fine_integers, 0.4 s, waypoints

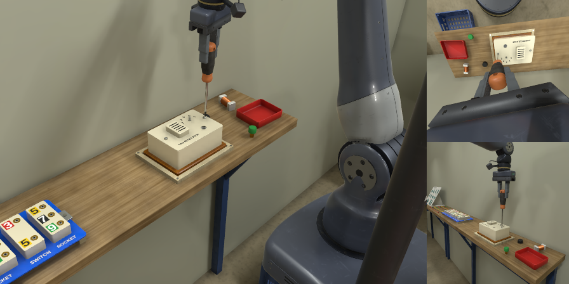R 540 2 257, 3 1 -100, -32 95 0, 31. Base. Camera -242 671 720, 61 -55 -57, -64 -76 4
53963,245,25659,-4996,30668,24,3087,0,0,0

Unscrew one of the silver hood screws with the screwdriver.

54016,428,25761,9836,29530,-35,2161,-24,2,0
